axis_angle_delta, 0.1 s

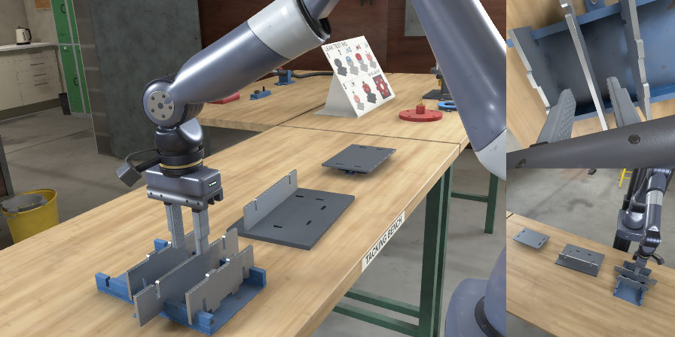R 552 -4 91, 0 0 -100, 97 -26 0, 38. Base. Camera 224 605 440, 32 -89 -32, -95 -32 -6

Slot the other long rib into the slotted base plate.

position: 0.0 -0.1 -0.9; rotation: -0.05 0.09 -0.99 0.5
base: 0.0 0.0 0.0
